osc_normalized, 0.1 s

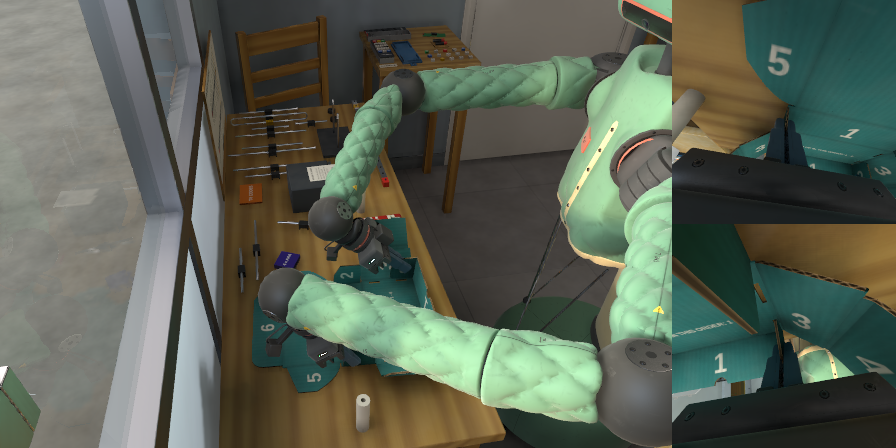R 560 329 825, -71 -19 -67, 26 -97 0, 2. L 635 567 806, -51 -13 -85, 26 -97 -1, 2. Camera 549 1139 1601, 15 -76 -64, -98 -17 -2

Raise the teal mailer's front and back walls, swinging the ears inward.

[0.000, -0.001, 0.000, 0.000, 0.000, 0.000, 0.64, 0.000, -0.001, 0.000, 0.000, 0.000, 0.000, 1.00]
